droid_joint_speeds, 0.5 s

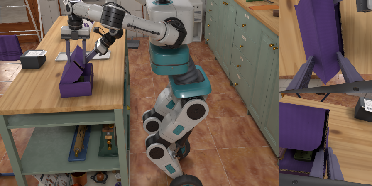R joints 122 6 -132 122 -133 66 132, 508 -44 78, 77 2 -64, 2 -100 0, 8. L joints 118 27 -109 90 -70 82 -30, 508 120 166, 11 0 -99, -99 -3 -11, 60. Torso joints 283. Base. Camera 254 1517 762, -3 -87 -50, -100 6 -4

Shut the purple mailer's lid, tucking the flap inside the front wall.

[0.00, 0.00, 0.00, 0.00, 0.00, 0.00, 0.00, 1.00, -0.02, 0.00, 0.00, -0.02, -0.01, -0.01, -0.01, 0.53, 0.000, 0.000, 0.000, 0.000]
